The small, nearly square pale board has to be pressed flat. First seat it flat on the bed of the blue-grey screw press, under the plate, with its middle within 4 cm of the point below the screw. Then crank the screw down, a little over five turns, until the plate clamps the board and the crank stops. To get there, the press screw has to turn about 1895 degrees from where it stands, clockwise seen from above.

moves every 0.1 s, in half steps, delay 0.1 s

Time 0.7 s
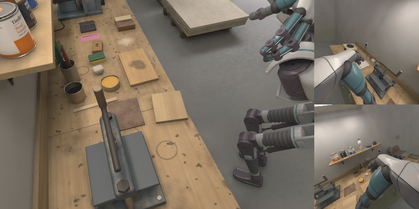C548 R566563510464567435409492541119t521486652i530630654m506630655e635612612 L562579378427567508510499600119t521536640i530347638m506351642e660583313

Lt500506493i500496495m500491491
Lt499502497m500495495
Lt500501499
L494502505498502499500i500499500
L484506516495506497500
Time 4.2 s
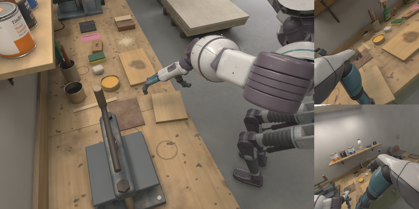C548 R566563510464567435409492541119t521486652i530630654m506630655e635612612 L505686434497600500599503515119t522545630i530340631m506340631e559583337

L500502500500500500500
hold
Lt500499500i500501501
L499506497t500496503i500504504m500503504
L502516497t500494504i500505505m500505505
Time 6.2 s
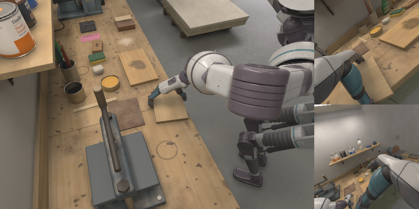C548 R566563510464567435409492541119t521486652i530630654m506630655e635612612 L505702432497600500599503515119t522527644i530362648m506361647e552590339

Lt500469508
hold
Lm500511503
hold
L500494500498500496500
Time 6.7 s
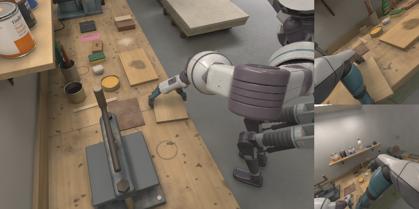C548 R566563510464567435409492541119t521486652i530630654m506630655e635612612 L505702432496600500599504515119t522526645i530361649m506361649e552590339

L500478500
L500452500495502497500
L501426498494504498500e540456498
L503416488493512500500
L508426474494524501500
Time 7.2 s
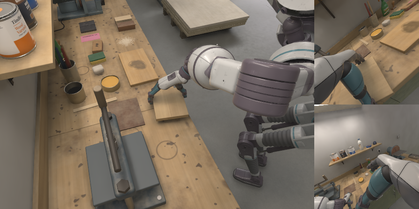C548 R566563510464567435409492541119t521486652i530630654m506630655e635612612 L505693432498600497599502513119t523526645i530361648m506361650e557585338

L512446465496534499500
L513464460498536499500
L510472464500534500500t498471508i500526507m501513502
L510476468500532500500e566534443
L510474471497530501500e572480472
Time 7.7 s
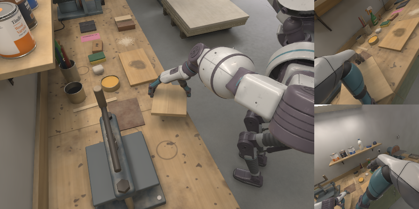C548 R566563510464567435409492541119t521486652i530630654m506630655e635612612 L508680424497600496599503486119t523526645i530361648m506361650e575593318

L513472467497532501500e586444491
L514470461500534500500e594450490
L514476451500536500500e594474480
L512482443500538500500
L514490437498538499500
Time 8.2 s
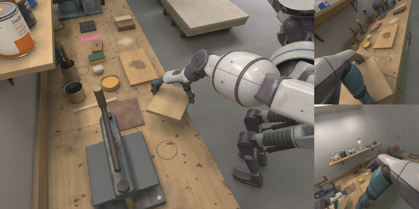C548 R566563510464566435409492541119t521486652i530630654m506630655e635612612 L512674413495600497589503454119t522527645i531361649m507361650e601586311

L516496431498538499500
L516506424497538501500
L519514416497540501500
L518524406498538499500
L518532399498538499500t500470508i499525507m499512502
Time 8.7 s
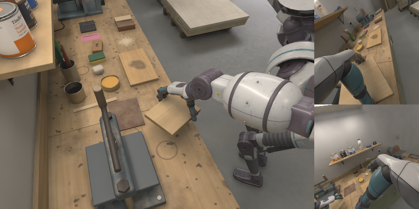C548 R566563511464566435409492541119t521486652i530630654m506630655e635612612 L515675397494600498570503429119t522527645i531361649m507361650e617595303

L521540395497538498500
L522544397497536498500
L521542403497532498500
L518538410497530498500
L513530429497524498500
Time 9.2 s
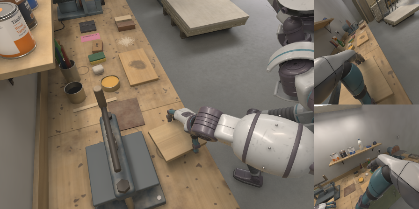C548 R566563510464567435409492541119t521486652i530630654m506630655e635612612 L520686369493600502542504409119t522527645i530361649m506361650e632616294

L511522449497516498500
L506512473497510498500
hold
L501498498
hold
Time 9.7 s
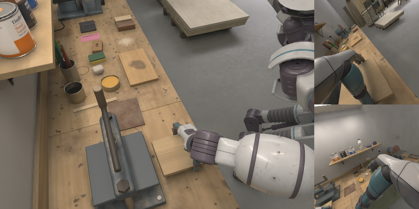C548 R566563510464567435409492541119t521486652i530630654m506630655e635612612 L522690360494600502532504405119t522527645i530361649m506362650e633619294

Lt501469508
hold
L496500499
L483500496
L466500489
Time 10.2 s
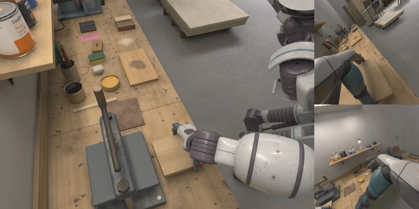C548 R566563510464567435409492541119t521486652i530630654m506630655e635612612 L521690359494600501532503405119t523526645i530361649m506362650e631619294

L448500484
L434502479499500497500
L427502479
L425504478
L430506479500500500500
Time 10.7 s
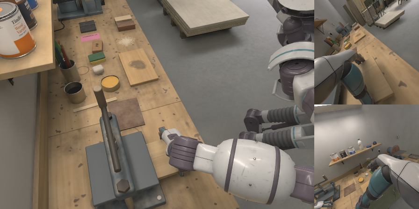C548 R566563510464567435409492541119t521486652i530630654m506630655e635612612 L506691355496600502531503405119t523526645i530361649m506362650e619622293

L439508480t499469508
L457516485
L474520492t500476508i499516505m500507501
L491514496t500495502i500504502m500502501
L496502499t500500499i500499500m500499500
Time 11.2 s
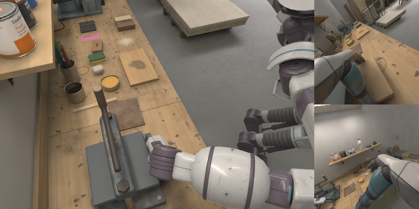C548 R566563510464567435409492541119t521486652i530630654m506630655e635612612 L494694351497600502531503405119t523527645i530361649m506361650e607627294

L498502499500500500500t500500499m500499499
L497502501t499501499i500501500
L497502498t499501500i500501500m500500499
L502500501t499504497i500498497m500497497
L515500506499500502500t498507496i500490492m500491493
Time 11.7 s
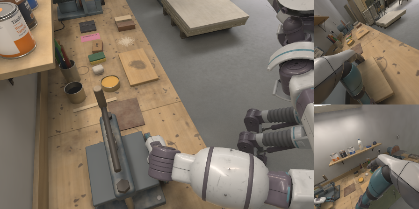C548 R566563510464567435409492541119t521486652i530630654m506630655e635612612 L494694351497600502531503405119t523530643i530358647m506359648e606627294

L535498512498500503500t499510491i500488489m500489491
L558496518499500504500t499508491i500489490m500489491
L573492528498500506500t500507492i500492492m500490491
L575492542500500510500t500505494i500493493m500492492
L560492561504502515500t500504497
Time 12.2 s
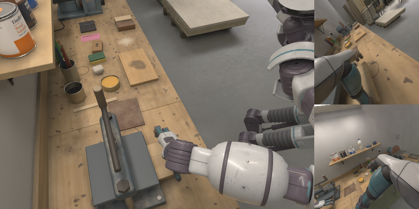C548 R566563510464567435409492541119t521486652i530630654m506630655e635612612 L508693357491600501531504405119t521542632i530342632m506342634e620622293

L524496582509502523500
L490498595511504527500t500501499
L472498595512504528500
L462498576510504528500
L451498537505502525500
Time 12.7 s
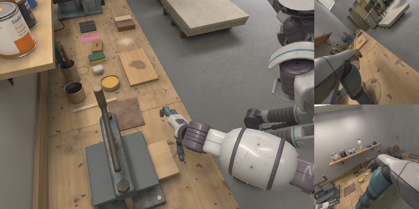C548 R566563510464567435409492541119t521486652i530630654m506630655e635612612 L507692377472596508527516405119t521544630i530340630m506340631e623623293

L441500501500502522500
L436502480496502519500
L434504476495500518500
L435502478494500515500
L440502481494500515500
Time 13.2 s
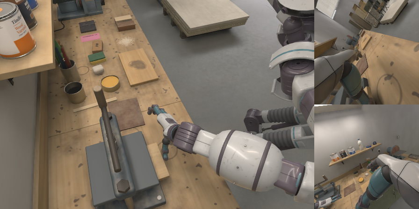C548 R566563510464567435409492541119t521486652i530630654m506630655e635612612 L492692376456589507524519405119t522544630i530340630m506340631e616628293

L449502482494500515500
L460502485495500514500
L466500489497502512500
L472500491498500511500
L485500494498500506500
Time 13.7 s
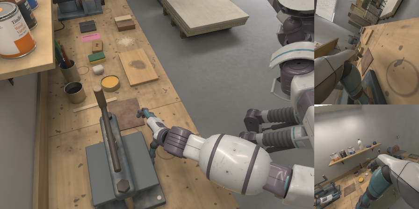C548 R566563510464567435409492541119t521486652i530630654m506630655e635612612 L480692372446584504521518404119t522544630i530340630m506340631e610631293

hold
hold
hold
L514496505501500498500t500497502i500503503m500502503
L531492511501500496500t500494505i500506506m500506506
L557484520502500494500t500491509i500509509m500509509
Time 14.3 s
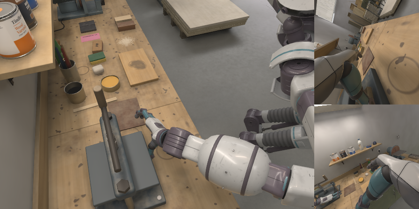C548 R566563510464567435409492541119t521486652i530630654m506630655e635612612 L479692372445583503521518404119t521544630i530341631m506340632e610631293

L573476524500502493500t500489509i500510509m500510509
L582466522496506492500t500489509i500511509m500511509
L576458513486510493500t500491506i500511508m500511508
L547458498476514496500t500494504i500511508m500511508
L517460482470518501500t500496502i500511507m500511507
